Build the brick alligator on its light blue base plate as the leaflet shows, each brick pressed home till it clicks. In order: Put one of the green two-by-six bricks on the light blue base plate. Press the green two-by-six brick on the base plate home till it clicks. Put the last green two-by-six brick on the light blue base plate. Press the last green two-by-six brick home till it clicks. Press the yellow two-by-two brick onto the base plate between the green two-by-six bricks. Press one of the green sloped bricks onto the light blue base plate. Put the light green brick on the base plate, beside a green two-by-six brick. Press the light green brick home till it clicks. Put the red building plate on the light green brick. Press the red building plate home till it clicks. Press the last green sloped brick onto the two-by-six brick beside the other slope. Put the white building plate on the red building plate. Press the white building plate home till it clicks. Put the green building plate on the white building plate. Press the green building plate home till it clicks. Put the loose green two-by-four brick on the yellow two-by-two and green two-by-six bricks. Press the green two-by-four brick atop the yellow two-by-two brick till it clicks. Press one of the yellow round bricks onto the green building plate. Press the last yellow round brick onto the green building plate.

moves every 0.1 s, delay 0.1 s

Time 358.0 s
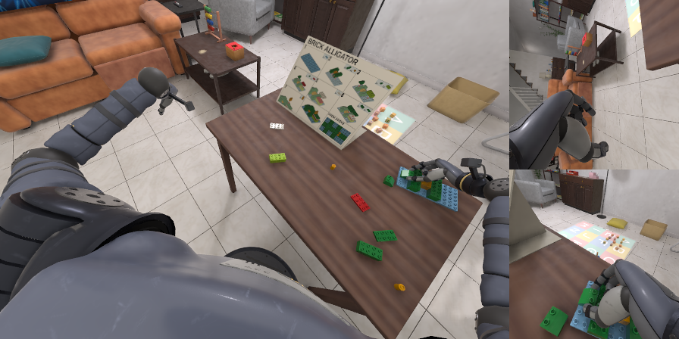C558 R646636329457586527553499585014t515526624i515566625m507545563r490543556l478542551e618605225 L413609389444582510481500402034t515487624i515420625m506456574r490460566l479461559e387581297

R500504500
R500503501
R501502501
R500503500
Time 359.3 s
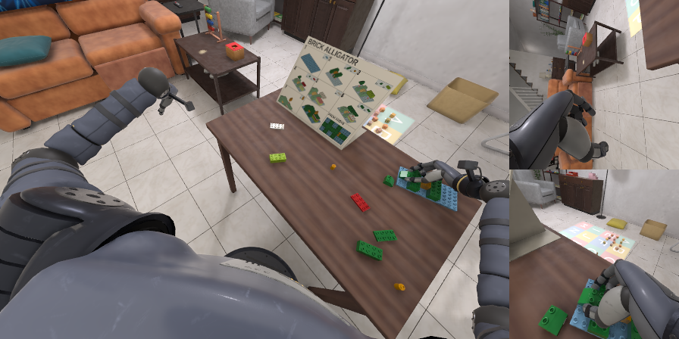C558 R647638330458586528553499585014t515526624i515566625m507545563r490543556l478542551e618606226 L413609389444582511481500402034t515487624i515420625m506456574r490460566l479461559e387581298

hold
hold
R500507499499500500500t500516496i503484496
R500503500t500501500i500500501
R500502500500500500500t500498500i500501500
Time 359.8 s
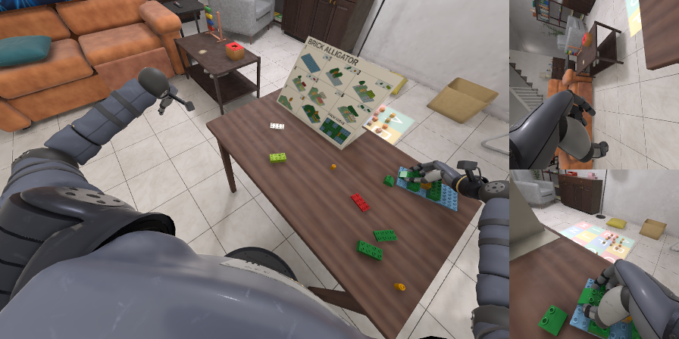C558 R647638329457586528554499584016t516524624i515566625m507545563r490543556l478542551e617606225 L413609389444582510481500402034t515487624i515420625m506456574r490460566l479461559e387581297

R500499500t500498500i500502500
R499491500t500497499i500503499
R497483500t500493500i500508500m500499503r500499502l500499501
R487476502500498500500t500488500i500514500m500499507r500496503l501498505
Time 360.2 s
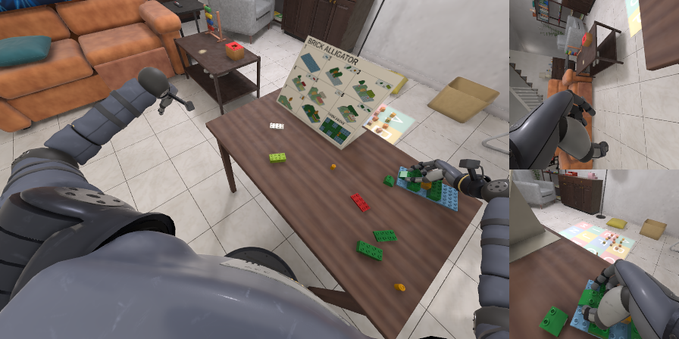C558 R646635329457586528553499584022t516520624i515570625m507545563r490543556l478542551e618605225 L413609389444582510481500402034t515487624i515420625m506456574r490460566l479461559e387581297

R474472505500495500500t499491501m500498507r500498506l500499503
R461475508500493500500m500499507r500499504l501498505
R453481510500492500500m500500505r500500503l501499504
R449486511499492500500r500501504
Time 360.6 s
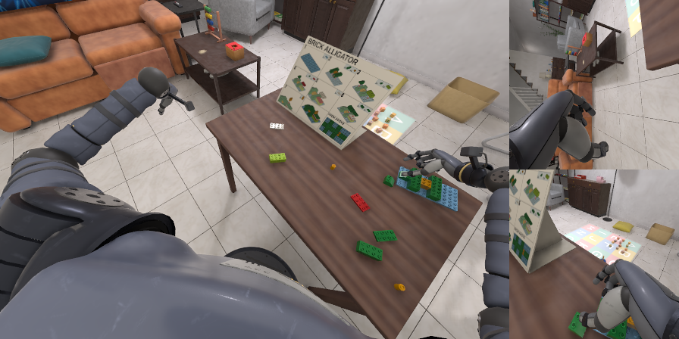C558 R633625332456586525547499588036t515511624i515582625m507543572r490540561l478540556e618605225 L413609389444582510481500402034t515487624i515420625m506456574r490460566l479461559e387581297

R449489511499491499500
R448492510500491499500r500500502l500500502
R447494510500491500500r500500502
R448495510500491500500
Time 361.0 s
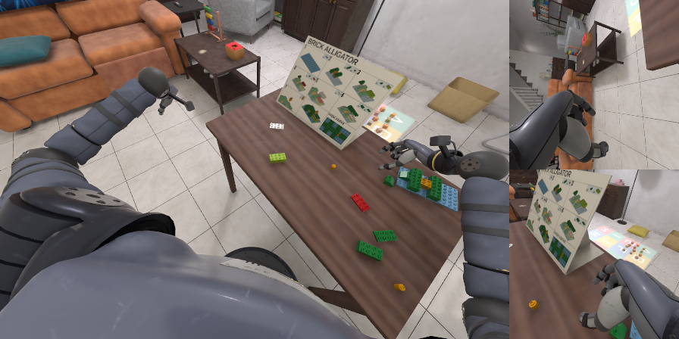C558 R607621336454587518534499594036t515511625i515582625m507544574r490541565l479539559e614608230 L413609389444582510481500402034t515487624i515420625m506456574r490460566l479461559e387581297

R448496511500491500500r500500501
R448498511500491500500
R447499510500491500500
R447500510500491499500
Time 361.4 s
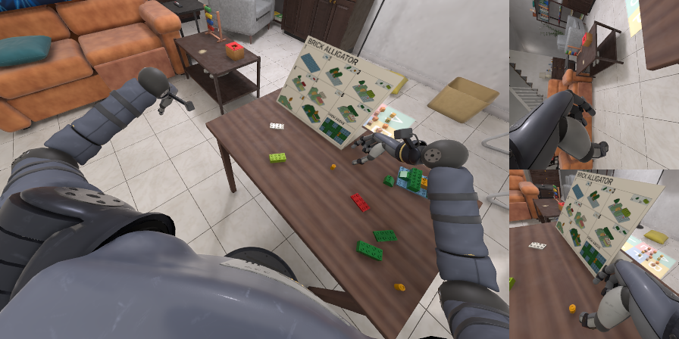C558 R584620341452587511520499598036t515511625i515582625m507544574r490541566l479539560e609610238 L413609389444582510481500402034t515487624i515420625m506456574r490460566l479461559e387581297

R448501511499492500500
R448502511499492500500
R448504510500491499500
R448506510500491499500
